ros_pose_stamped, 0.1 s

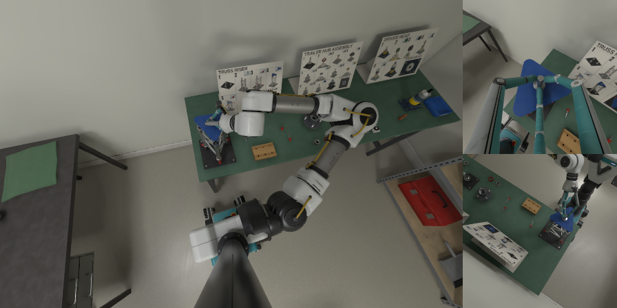R 489 -74 1184, 63 33 -70, 14 -94 -32, 19, tips 0 -12 200, 9 10 201, -19 11 199. Base. Camera 55 -25 1866, 34 -11 -93, -31 -95 0
pose: {position: {x: 0.4888, y: -0.0742, z: 1.1842}, orientation: {x: -0.921, y: -0.008, z: -0.346, w: 0.177}}
gripper: {position: 0.0190}
thumb: {thumb_x: 0.0000, thumb_y: -0.0123, thumb_z: 0.1998}
index: {index_x: 0.0088, index_y: 0.0098, index_z: 0.2007}
middle: {middle_x: -0.0193, middle_y: 0.0109, middle_z: 0.1991}
base: {forward: 0.0000, left: 0.0000, turn_left: 0.000}

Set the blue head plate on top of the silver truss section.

pose: {position: {x: 0.4868, y: -0.0691, z: 1.1751}, orientation: {x: -0.921, y: -0.011, z: -0.344, w: 0.179}}
gripper: {position: 0.0044}
thumb: {thumb_x: 0.0000, thumb_y: -0.0052, thumb_z: 0.1976}
index: {index_x: 0.0025, index_y: -0.0014, index_z: 0.1970}
middle: {middle_x: -0.0196, middle_y: 0.0110, middle_z: 0.1992}
base: {forward: 0.0000, left: 0.0001, turn_left: 0.000}
